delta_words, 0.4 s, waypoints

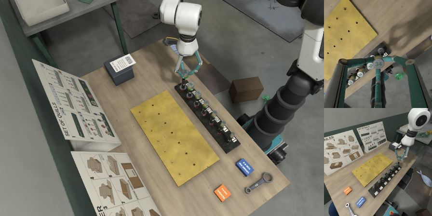R 72 780 623, 0 100 0, 63 0 77, 27, tips 0 -18 198, 18 11 199, -18 11 199. Base. Camera 946, -3 87 50, 100 4 0

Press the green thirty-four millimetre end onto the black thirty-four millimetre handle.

R left 2 down 24 away 15 cw 1 close 14t500519493i471484488m528484487 B500500500
